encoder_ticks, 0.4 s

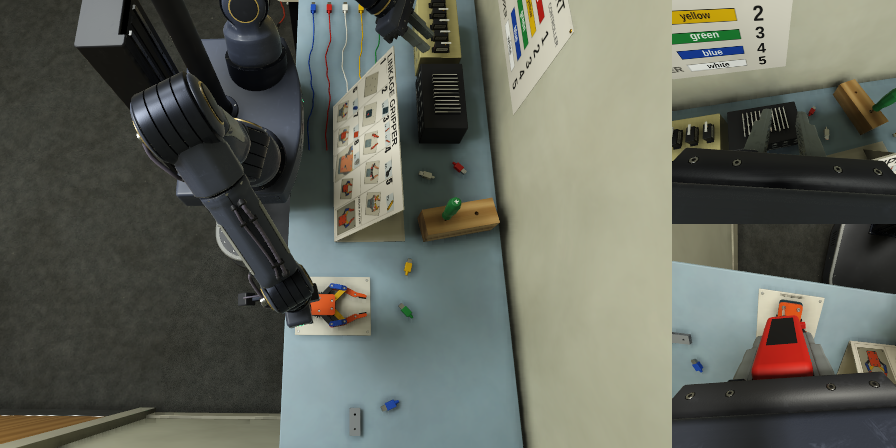R joints 17 0 -49 119 -11 43 -70, 176 -501 993, 1 0 -100, -19 98 0, 42. L joints 3 13 34 127 77 -27 93, 472 61 1126, 76 -25 -61, -31 -95 0, 28. Torso joints 576. Base. Camera 257 -612 1917, 0 30 -96, 100 -3 -1
2239,2051,1489,3400,1927,2535,1250,42,2082,2201,2431,3497,2919,1745,3103,28,576,0,0,2048

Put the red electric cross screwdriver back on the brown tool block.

2181,2063,1562,3321,1901,2627,1384,32,2083,2201,2431,3497,2917,1745,3105,28,576,0,0,2048
